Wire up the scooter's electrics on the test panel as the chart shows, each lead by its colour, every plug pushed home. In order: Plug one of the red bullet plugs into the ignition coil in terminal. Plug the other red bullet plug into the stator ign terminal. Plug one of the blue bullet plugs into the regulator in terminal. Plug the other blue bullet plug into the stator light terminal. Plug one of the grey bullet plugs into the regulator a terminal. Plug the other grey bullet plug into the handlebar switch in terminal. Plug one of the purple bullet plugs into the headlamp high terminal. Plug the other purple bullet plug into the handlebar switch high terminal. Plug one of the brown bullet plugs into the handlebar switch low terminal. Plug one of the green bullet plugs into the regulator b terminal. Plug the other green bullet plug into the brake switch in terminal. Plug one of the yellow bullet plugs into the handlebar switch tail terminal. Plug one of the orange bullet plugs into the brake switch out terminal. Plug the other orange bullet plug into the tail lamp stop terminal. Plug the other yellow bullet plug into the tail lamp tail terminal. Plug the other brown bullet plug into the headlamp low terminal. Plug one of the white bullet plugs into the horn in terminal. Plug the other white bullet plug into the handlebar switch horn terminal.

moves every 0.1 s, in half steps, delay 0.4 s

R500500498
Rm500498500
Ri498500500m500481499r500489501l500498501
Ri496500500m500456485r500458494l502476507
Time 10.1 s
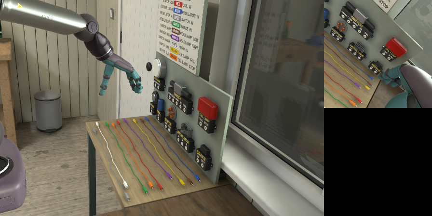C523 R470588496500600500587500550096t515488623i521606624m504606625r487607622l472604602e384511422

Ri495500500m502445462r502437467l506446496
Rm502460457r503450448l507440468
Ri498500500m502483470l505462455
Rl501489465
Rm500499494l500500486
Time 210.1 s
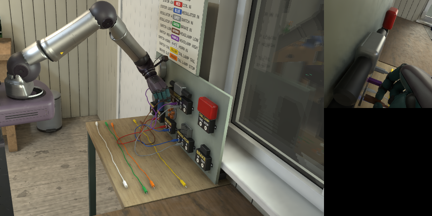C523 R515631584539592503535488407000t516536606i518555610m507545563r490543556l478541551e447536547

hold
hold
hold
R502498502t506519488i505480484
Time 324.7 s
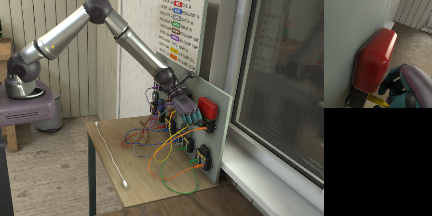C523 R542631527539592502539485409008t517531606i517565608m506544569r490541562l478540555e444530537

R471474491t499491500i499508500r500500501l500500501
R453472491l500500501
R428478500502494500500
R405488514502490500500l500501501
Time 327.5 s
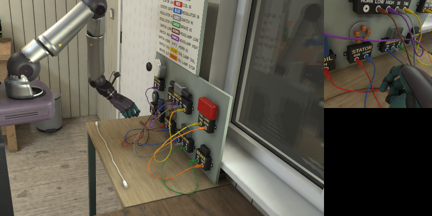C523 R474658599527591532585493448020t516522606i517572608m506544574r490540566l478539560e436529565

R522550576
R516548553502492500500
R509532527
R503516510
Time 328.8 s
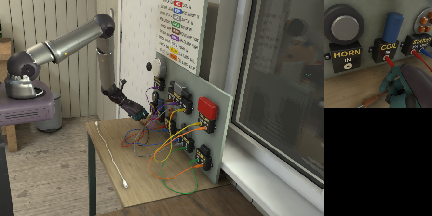C523 R481674629521590539593495463020t516522606i517572608m506544574r490540566l478539560e442550581

R512530501
R506528499
R504520500e510524499
R500516498
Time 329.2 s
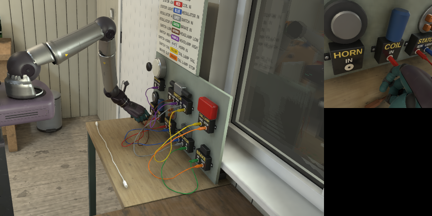C523 R485678630520590539593495463020t516522606i517572608m506544574r490540566l478539560e443554581

R500508498
hold
hold
R500502498t501505500i501495499
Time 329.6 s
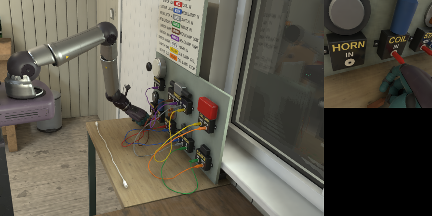C523 R487683630520590539593495463020t516522606i517572608m506544574r490540566l478539560e444559582

hold
Ri501495500
Ri500495500
Ri500495500
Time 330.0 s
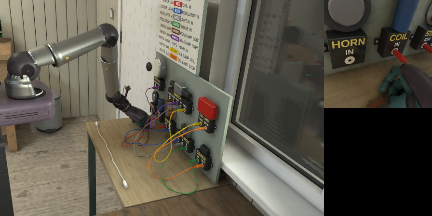C523 R487684630521590539593495463020t517522606i517572608m506544574r490540566l478539560e445560582

Rt499502500i500495500
Rt500503500i501495500
Rt500504500i501495500
Rt500504501i501495500
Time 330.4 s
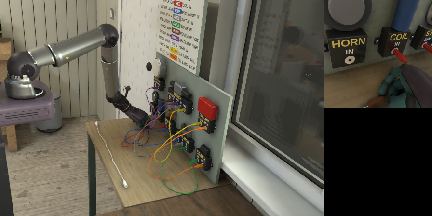C523 R487684630520590539593495463012t518527606i518565608m506544574r490540566l478539560e445560582

Rt500502501i499500500
Rt499502500i500497499m500500499l501500499
Rt500504498i501495497m500500497r500500497l501500497
Ri501495498
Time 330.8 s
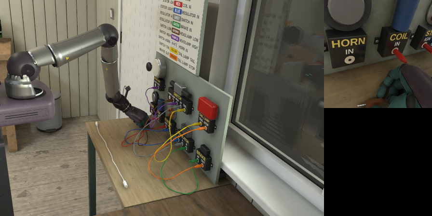C523 R487684630520590539593495463006t518530606i519559608m506544574r490540566l478539560e445560582

R500492498t500504498i501496498m500500497r500500497l500500497
R498482498t499503499i500497499m500500497r500500497l500500498
R498472498t499501500i500498500m500500497l500500498
R496466496m500500497r500501498l500501498
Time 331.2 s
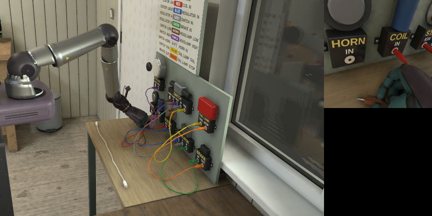C523 R487684630520590539593495463002t518533606i519556607m506544572r490540564l479539558e445560582

R495458494
R491458495t500502499i501497499
R493466495
hold
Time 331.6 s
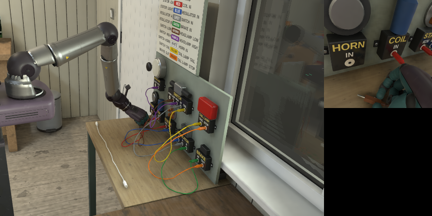C523 R487682630521590539593495463001t518534606i519556607m507544568r490540561l479540555e445559581

hold
hold
hold
R485478494498510500500t500503498i500495497
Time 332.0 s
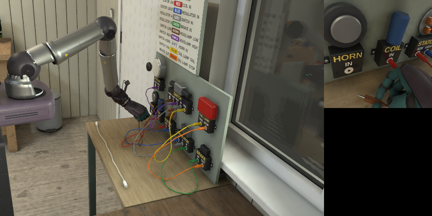C523 R485676630521590539593495463000t518534606i519555608m506544567r490541560l479540554e443553580

R470456487498522500500t500504498m500501499r499501498l500501499
R452432483498534500500i501494497m500501498l500501498
R443420478496542500500t500505498i501493497m500500497r500501497
R441412476496544500500t501506497i502492496m500500497r500501498l500500498
R441406478494546501500t501508496i502492495r500501498
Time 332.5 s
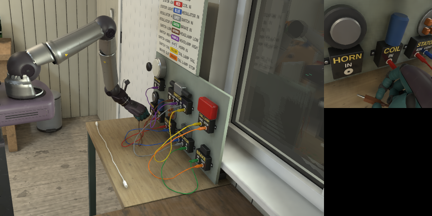C523 R485675629521590539592495462000t518534606i519555608m506544567r490541560l479540554e443552580

R454400483494546501500t501509496i502491495
R467396489494548501500t500510495i501490494
R490392497494548501500t501511495i501489493
R511392507494548501500t501511494
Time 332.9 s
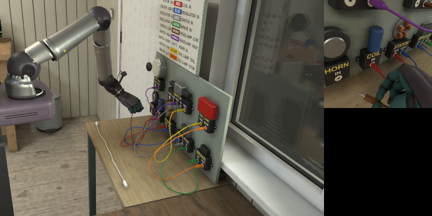C523 R477663626528590532582494444000t518534606i519555608m507544564r490542557l478541552e437542580

R532398515494548503500
R545410521496546502500
R555444524496544502500
R561478526496538500500
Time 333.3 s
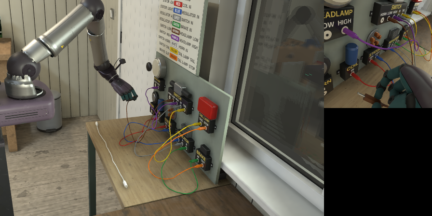C523 R472646624536591521565492424000t518534606i520554608m507545563r490543556l478541551e430533579

R557500524498526500500t501510495i502490493l500501500
R548506517t501509496i502491494
R529504507t501510495i502490493
R512500501500500498500t500506497i499493495
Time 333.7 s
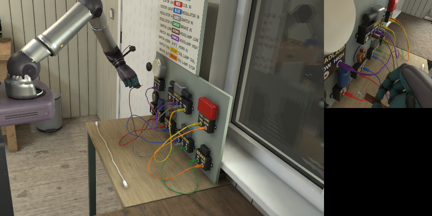C523 R478631627539592509543491410000t518534606i519554608m507545563r490543556l478541551e430533579

Rt500505498i501495497
hold
hold
R508502501496488498500
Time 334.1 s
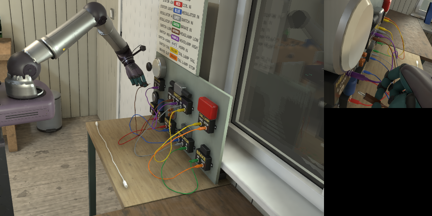C523 R487632630539592503532490406000t518534607i519554608m507545563r490543556l478542551e433541583

R519504504492478499500
R525506507490476499500
R525504505
R521500506
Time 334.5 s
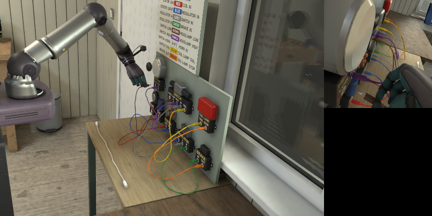C523 R487632630539592503532489406000t518534607i519554608m507545563r490543556l478542551e433541584

R517498504500498500500
R512498503
R508498501
R506496499
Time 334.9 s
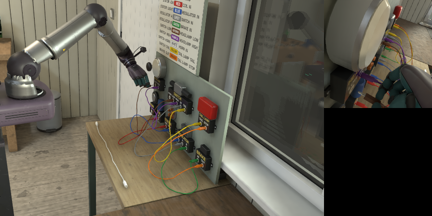C523 R490633632540592503542484411000t518534607i519554608m507545563r490543556l478542551e433542584

R504492500
R502490500
R502488500
Rt501506497i502493495
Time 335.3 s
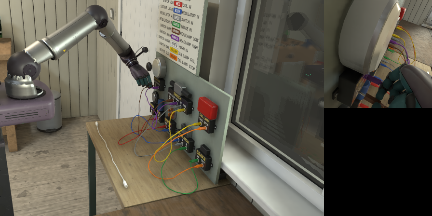C523 R493633633539592503543484411000t518534607i519554608m507545563r490543556l478542551e433543585

Rt501507497i502492495
Rt501508496i502491494
Rt501509496i501490493
Rt501510495i501489492
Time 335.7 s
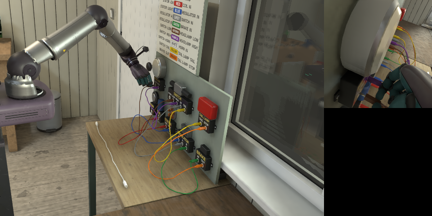C523 R493632633539592503543484411000t518534607i519555608m507545563r490543556l478542551e433543585

Rt502511495i502488492
R500496500t503516491i503484488l501499500
R500496502t503521487i504481484
R502496502t503519488i504482486
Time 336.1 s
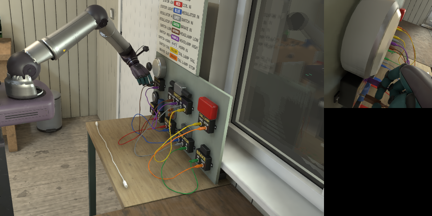C523 R493632633539592503543484411000t518534607i520555608m507545563r490543556l478542551e433543585

R504496504t504522487i505479484
R508496503
R511496505
R511496505i505479482
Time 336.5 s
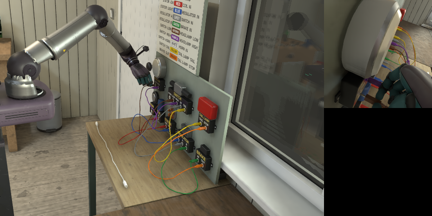C523 R493631633539592503543484411000t518535607i519555608m507545563r490543556l478542551e433543585

R511494505
R515494506
R517494506
R519494508
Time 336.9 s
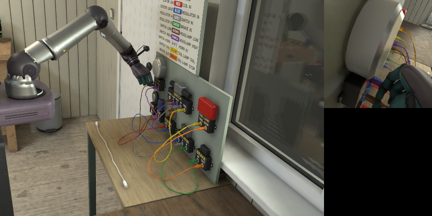C523 R494631634539592503543484411000t518536607i518555609m507545563r490543556l478541551e434544585

R519496508
R515494506t503521486i505479484
hold
hold
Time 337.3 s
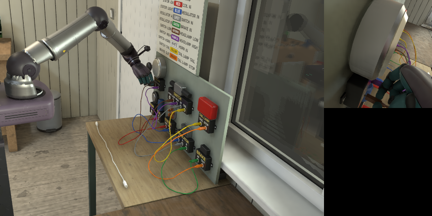C523 R495631634539592502543484411000t517536607i518555609m507545563r490543556l478541551e434545586

hold
R511496505
hold
Rt505518488i505480485l500501500
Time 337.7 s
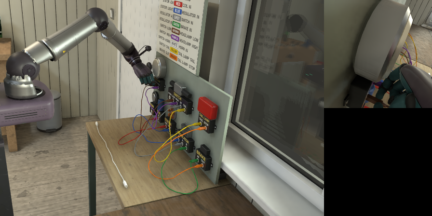C523 R496631635539592502543484411000t515536606i518556610m507545563r490543556l478541551e434546586

R504498502t505515491i504483488
R498498498500500500500t504510494i503487492
R496500496t501504498i501495498l500499500
R496500496t500499500i500501500
R496500496t500497500i500503500
Rt500495500i500505499
Rt501492500i499509498m500499505r500498504l501499504
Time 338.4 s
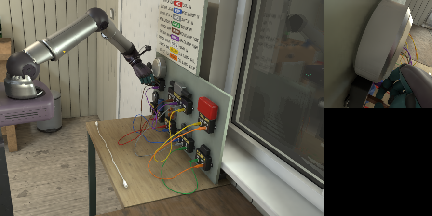C523 R496631635539592502542484411000t515536606i518556610m507545563r490543556l478542551e434545586

R498498496t502497500i499507498m500498507r500499504l501499503
Rt502500500i499502499m500499508r500498507l501499506
Ri500499500m500500506
Rt501501500i500498500m500501504r500499505l500500503
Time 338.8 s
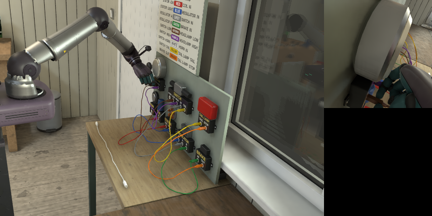C523 R496631635539592502542484411003t515533606i518559609m507545563r490543556l478541551e434545586

R498498496r500500502l500500502
R493492495r500500502
R487484491t500498500i500501500m500500501
R472476487t500498500
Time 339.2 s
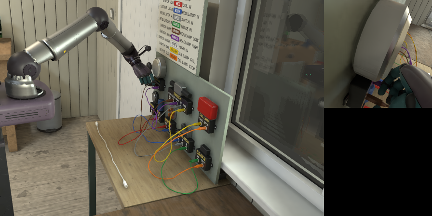C523 R496631635539592502542484411008t517531606i518564608m507543572r490540563l479540557e434545586

R458472480500498500500l501499501
R437480473502486500500
R422494466502474502500
R414512463504462502500
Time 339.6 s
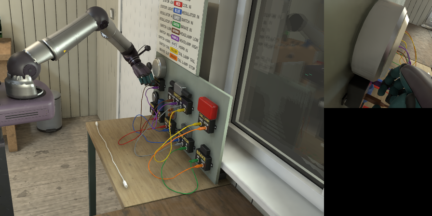C523 R495631635539592502542484411008t517531606i518564608m507544574r490540566l478540559e434544585

R412526463504456504500
R410534465504452504500
R410538465504450504500
R412538465504450504500
